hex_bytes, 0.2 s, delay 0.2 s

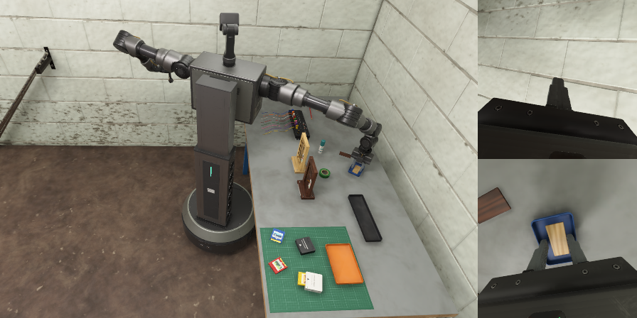R 769 1313 1329, 0 100 1, 83 0 -55, 38. L -346 1144 2057, 29 49 82, -94 -1 33, 0. Base. Camera 1331, 4 69 72, 100 -6 0

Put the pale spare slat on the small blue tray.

7CD786610800800800A83800800800800800800FF4800800800
